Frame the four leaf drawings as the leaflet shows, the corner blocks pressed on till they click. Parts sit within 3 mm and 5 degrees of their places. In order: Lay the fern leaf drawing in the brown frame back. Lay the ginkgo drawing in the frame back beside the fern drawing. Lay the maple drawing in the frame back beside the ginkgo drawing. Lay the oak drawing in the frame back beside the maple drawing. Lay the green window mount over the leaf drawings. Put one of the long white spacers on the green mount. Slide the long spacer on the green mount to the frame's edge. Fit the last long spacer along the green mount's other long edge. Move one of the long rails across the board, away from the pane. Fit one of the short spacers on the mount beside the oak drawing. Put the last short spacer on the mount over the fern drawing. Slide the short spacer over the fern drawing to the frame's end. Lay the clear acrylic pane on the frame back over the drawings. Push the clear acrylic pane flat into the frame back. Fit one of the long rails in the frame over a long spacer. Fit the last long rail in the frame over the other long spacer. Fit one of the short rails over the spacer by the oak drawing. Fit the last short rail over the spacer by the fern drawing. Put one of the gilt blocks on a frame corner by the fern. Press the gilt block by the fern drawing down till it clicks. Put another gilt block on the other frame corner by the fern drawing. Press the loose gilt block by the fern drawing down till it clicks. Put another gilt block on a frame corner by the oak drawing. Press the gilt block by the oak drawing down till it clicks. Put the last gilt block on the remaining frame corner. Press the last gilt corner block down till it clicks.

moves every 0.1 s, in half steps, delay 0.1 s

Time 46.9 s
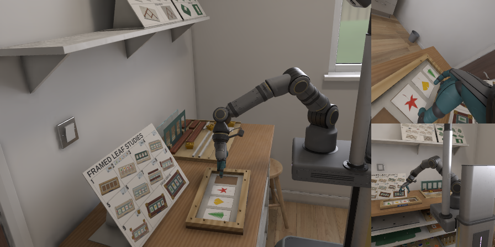C521 R522646504500600501474501403040t513503598i513575598m505537562e599571537

R499478502i500500499
hold
hold
hold
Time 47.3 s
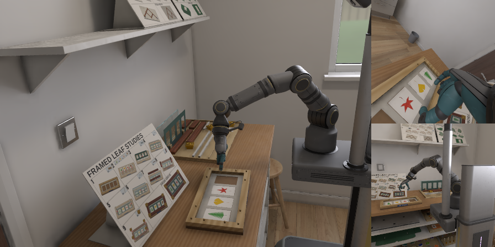C521 R522641504500600501474501403038t513504596i513574597m505537562e600570537

hold
R501500507498504499500
R497502519500510496500
R493506535505518489500
R489510557509528482500e489502517
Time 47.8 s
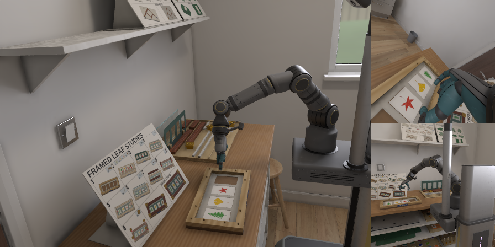C521 R522641505501600501471501404038t513504596i513574597m505537562e600570537

R487512579512538477500e484502528
R484514602515550472500e481502537
R483514621519564467500e479504541
R481516638521576464500e477506545
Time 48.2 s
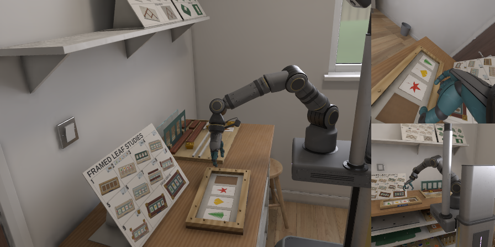C521 R520643518516599506451513414038t513504596i513574597m505537562e597570541

R482516657523586464500e478506552
R487514675524596465500e480506557
R490512690527606469500e482506562
R496510705530616473500e485506569
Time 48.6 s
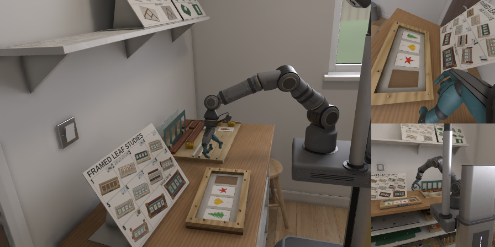C521 R517646544539592504421536450038t513504596i513574597m505537562e594571549

R502506715532622476500e488506572
R510502721533626483500e493506575
R518496727536628491500e499506576
R529492728539628498500e504506576
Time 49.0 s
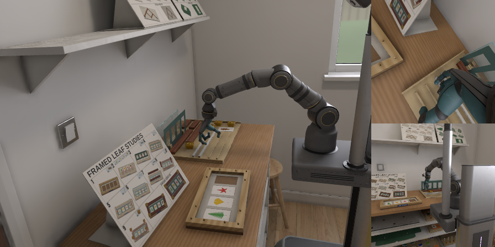C521 R518647579549586488416550518038t513504596i513574597m505537562e591573561

R541486728540626505500e509506574
R550482723540620509500e513506572
R559478714542614515500e517506567
R564472699542606519500e520504562
